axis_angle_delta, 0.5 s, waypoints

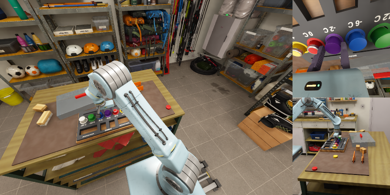R 544 273 65, 0 0 -100, 0 100 0, 43. Base. Camera 16 157 672, 66 -24 -71, -35 -94 0

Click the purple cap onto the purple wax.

position: -0.6 -2.9 3.0; gripper: 5.2
base: 0.0 0.0 0.0
